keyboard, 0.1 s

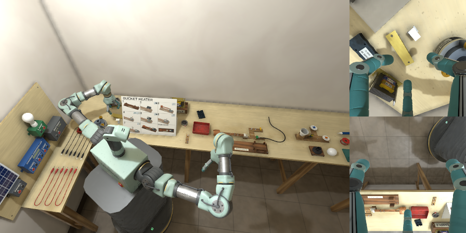R 215 1043 504, 0 100 0, -79 0 61, 142, tips 0 -82 147, 71 41 147, -71 41 147. L -522 1178 1063, 0 100 -1, -21 0 -98, 66, tips 0 47 146, 33 -19 146, -33 -19 146. Base. Camera 1300, -2 77 64, 100 2 0

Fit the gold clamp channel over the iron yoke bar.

L> d1 f1 w3
